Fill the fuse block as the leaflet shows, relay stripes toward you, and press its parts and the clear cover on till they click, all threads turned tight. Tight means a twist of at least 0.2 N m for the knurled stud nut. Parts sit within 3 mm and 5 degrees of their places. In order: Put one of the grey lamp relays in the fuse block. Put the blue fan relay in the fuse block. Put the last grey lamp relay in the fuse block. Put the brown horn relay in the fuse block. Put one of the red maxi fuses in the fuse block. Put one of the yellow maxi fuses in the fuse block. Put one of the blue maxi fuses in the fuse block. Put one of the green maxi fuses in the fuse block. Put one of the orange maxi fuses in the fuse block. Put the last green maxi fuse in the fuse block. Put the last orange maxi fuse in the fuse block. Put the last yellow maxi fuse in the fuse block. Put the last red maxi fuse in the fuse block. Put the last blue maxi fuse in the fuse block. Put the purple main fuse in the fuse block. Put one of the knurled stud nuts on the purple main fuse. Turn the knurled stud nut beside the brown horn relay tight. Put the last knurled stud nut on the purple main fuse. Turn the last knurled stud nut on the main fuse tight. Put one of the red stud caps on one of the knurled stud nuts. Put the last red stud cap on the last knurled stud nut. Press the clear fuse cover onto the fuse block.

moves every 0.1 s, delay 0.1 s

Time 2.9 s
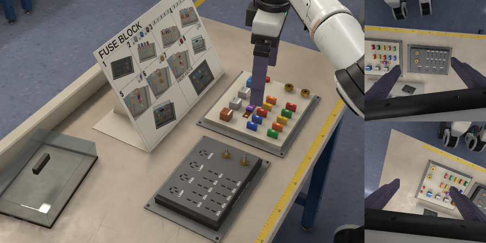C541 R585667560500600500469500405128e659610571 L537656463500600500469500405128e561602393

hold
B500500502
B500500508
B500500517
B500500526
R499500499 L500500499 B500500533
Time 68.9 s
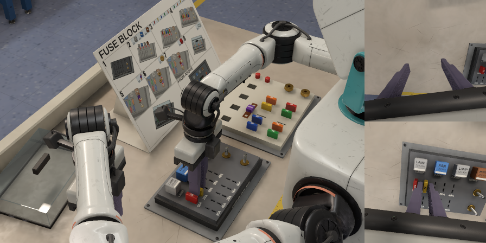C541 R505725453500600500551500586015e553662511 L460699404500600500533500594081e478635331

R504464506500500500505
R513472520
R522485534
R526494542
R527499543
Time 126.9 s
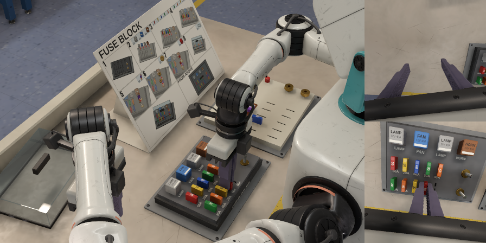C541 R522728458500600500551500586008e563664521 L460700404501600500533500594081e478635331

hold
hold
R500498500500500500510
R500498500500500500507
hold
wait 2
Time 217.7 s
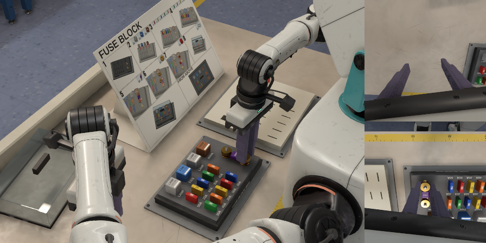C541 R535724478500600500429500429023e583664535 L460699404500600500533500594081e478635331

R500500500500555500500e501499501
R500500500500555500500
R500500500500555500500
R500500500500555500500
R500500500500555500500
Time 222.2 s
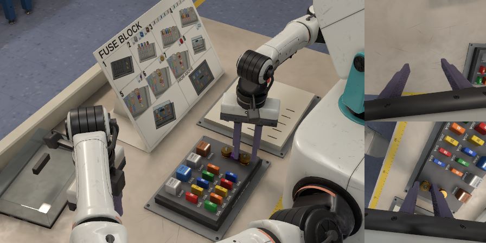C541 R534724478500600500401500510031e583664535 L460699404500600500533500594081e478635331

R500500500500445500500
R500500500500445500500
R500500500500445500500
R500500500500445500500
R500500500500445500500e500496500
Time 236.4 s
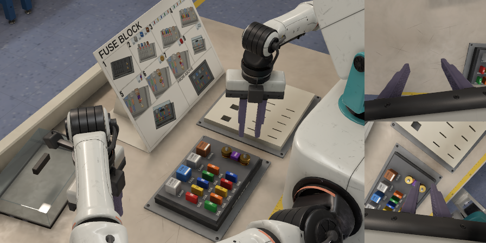C541 R537711486500600500600500498027e590657538 L460699404500600500533500594081e478635331

R510501536500482499500
R510500536500482500500
R510500536500482500500
R510500536501482500500
R510500536501481500500
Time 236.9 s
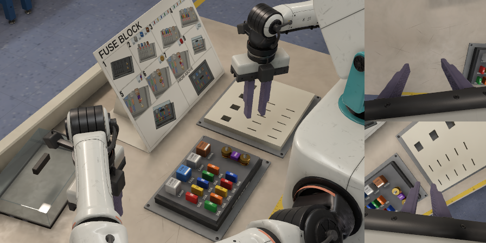C541 R542711505500600499595500532027e606659542 L460699404500600500533500594081e478635331

R510500535501481500500
R510500535500482500500
R510500535500482500500
R510500536501481500500
R510500536501481500500
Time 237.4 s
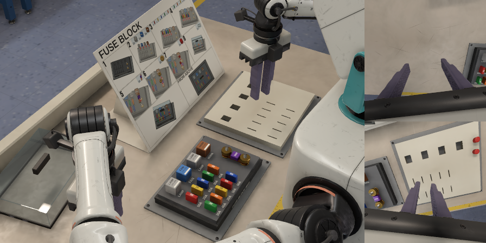C541 R548711525500600499578500563027e619660542 L460699404500600500533500594081e478635331

R510500535500482500500
R510500535500482500500
R510500536501481500500
R510500536501481500500
R510500535501482500500
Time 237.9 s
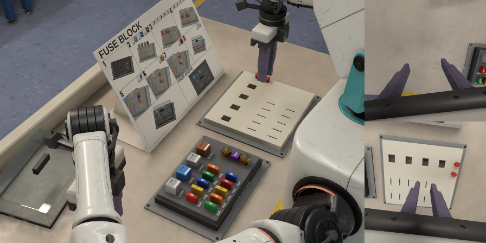C541 R553711545500600500551500586027e627660541 L460699404500600500533500594081e478635331

R510500534500482500500e507497499
R508501530500482500500e504495500
R507504525501483500500e503499499
R505519520501488500500
R505533517501494500500
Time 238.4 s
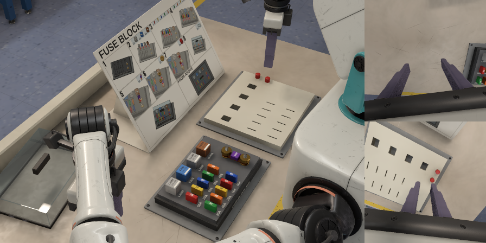C541 R558712562500600499520500598027e629659541 L460699404500600500533500594081e478635331

R503533510
R501524504
R500512500
hold
hold
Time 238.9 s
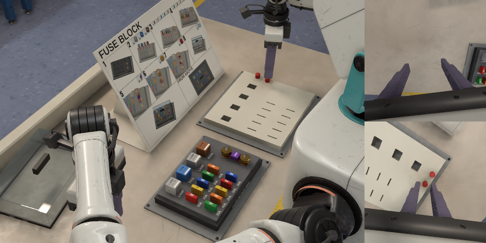C541 R560726566501600500514500599027e630663541 L460699404500600500533500594081e478635331

R500505500
R500511500
R500514500
R500513500
R500508499
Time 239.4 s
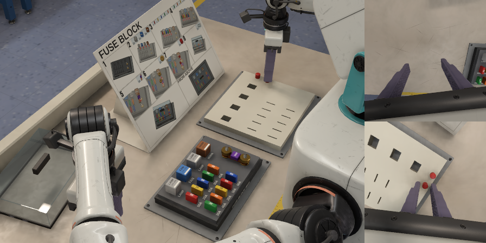C541 R560730566500600500515500599027e630664541 L460699404500600500533500594081e478635331

hold
hold
R500499500500500500473
hold
hold
hold
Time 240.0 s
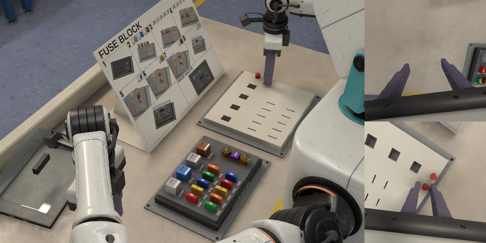C541 R560732566501600500515500599027e630664541 L460699404500600500533500594081e478635331

hold
hold
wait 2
R499492500
R498483498
R495474488
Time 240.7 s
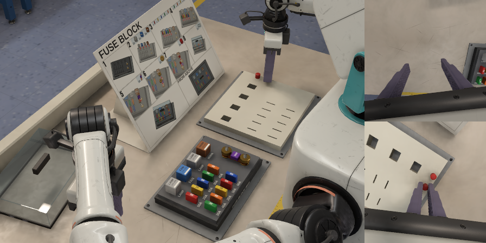C541 R559729566500600500515500599013e630664541 L460699404500600500533500594081e478635331

R490469477
R485474466
R482484457499500500500
R480493453e486498502
R479498453e481499502
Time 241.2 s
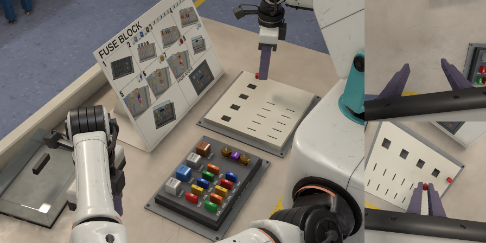C541 R552717549500600501515499599013e627661541 L460699404500600500533500594081e478635331

R479500452e477499502
R479500452
R479500453
R479500452
R479501452
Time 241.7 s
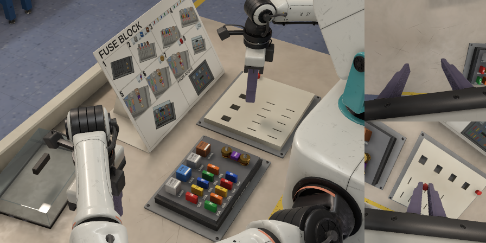C541 R541717523500600501515499599013e614661542 L460699404500600500533500594081e478635331

R479500452
R479500452
R479500453
R480501455
R481501458
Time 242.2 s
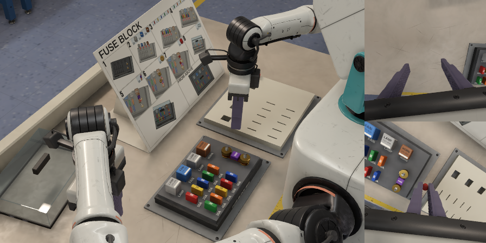C541 R529717497500600501515499599013e593662539 L460699404500600500533500594081e478635331

R485502468
R491503479
R496502490
hold
hold
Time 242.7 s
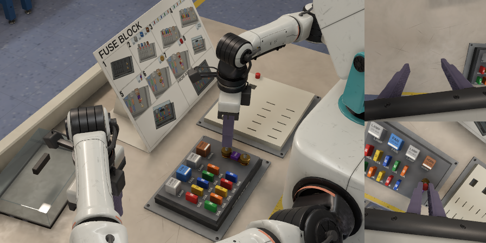C541 R524718484500600500515500599013e579663533 L460699404500600500533500594081e478635331

hold
R500503500
R500506501
R500507501
R500507500
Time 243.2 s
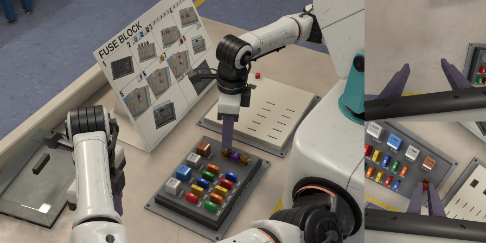C541 R523719485500600500515500599013e580664533 L460699404500600500533500594081e478635331

R500507500
R500507500
R500507500
R500508500
R500509500
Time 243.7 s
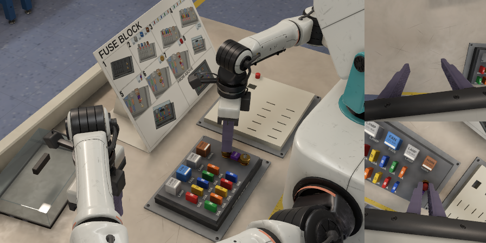C541 R524722484500600500515500599013e580665533 L460699404500600500533500594081e478635331

hold
R500503500
R500498500
R500497500
hold
hold
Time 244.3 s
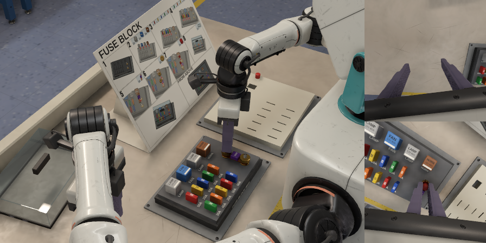C541 R524722484500600500515500599013e580665533 L460699404501600500533500594081e478635331

hold
R500497500500500500511
hold
hold
hold
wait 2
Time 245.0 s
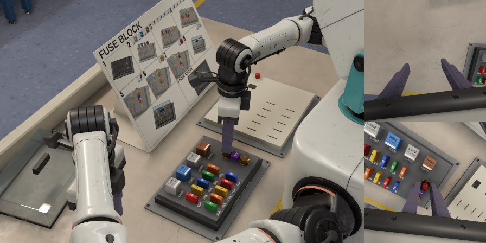C541 R524721484500600500515500599024e580665533 L460699404500600500533500594081e478635331

R500500500
R500492500
R501483503
R506481519500500500503
R512484536
R516491547e538492516
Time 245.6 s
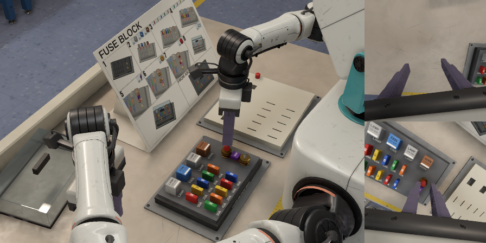C541 R525716488500600500515500599024e582662535 L460699404500600500533500594081e478635331

R517497551
R517500552
R517500552
R518500553
R518500553
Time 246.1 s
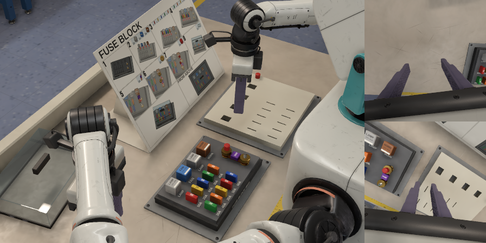C541 R534713515500600499515501599027e603660541 L460699404500600500533500594081e478636331

R518501552
R517501552
R517500553
R517500553
R517501552
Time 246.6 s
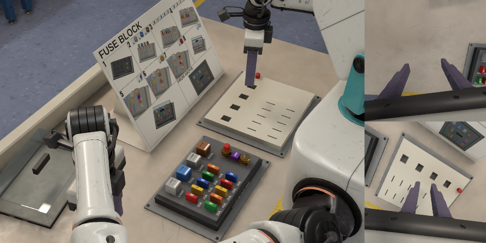C541 R543713544500600499515501599027e617660542 L460699404500600500533500594081e478636331

R517505551e508496500
R515516545
R512526536
R507528521
R502523508
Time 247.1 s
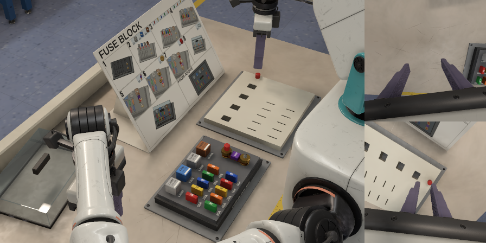C541 R552720569500600499515501599027e621661542 L460699404500600500533500594081e478635331

R500512501
R500504500
hold
hold
R500505499
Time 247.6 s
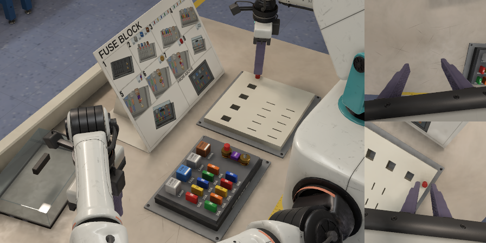C541 R553726571500600500515500599027e622663542 L460699404500600500533500594081e478635331

R500511499
R501513499
R500512500
R500508500
hold
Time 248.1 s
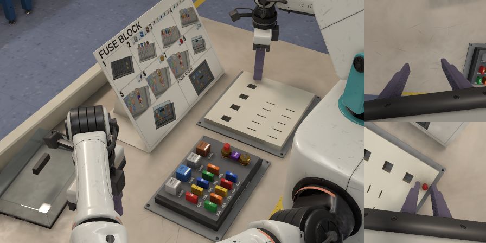C541 R553732571500600500515500599027e622665542 L460699404500600500533500594081e478635331

hold
R500500500500500500473
hold
hold
hold
hold
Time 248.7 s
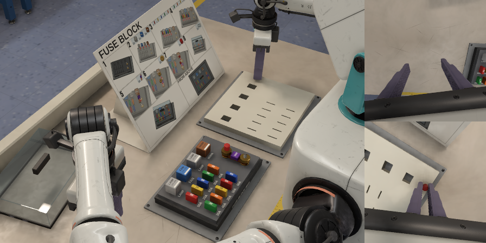C541 R553732571500600500515500599014e622665542 L460699404500600500533500594081e478635331

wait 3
R500491499
R499481496
R497472485
R494469472
R492475460
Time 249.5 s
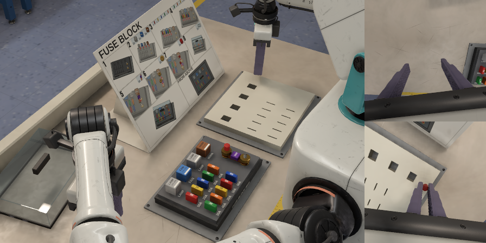C541 R552723567500600500515500599013e623662542 L460699404500600500533500594081e478635331

R491486451
R490494447
R489498446
R489500446
R489500446
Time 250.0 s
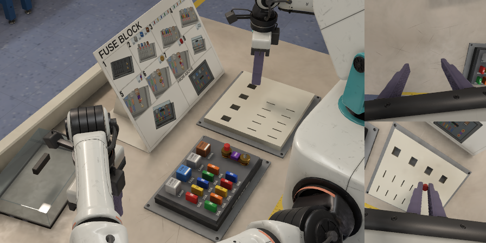C541 R547717542500600501515499599013e621661542 L460699404500600500533500594081e478635331

R489500446e480500500
R489501446e477498500
R489501446
R490500446
R490499447
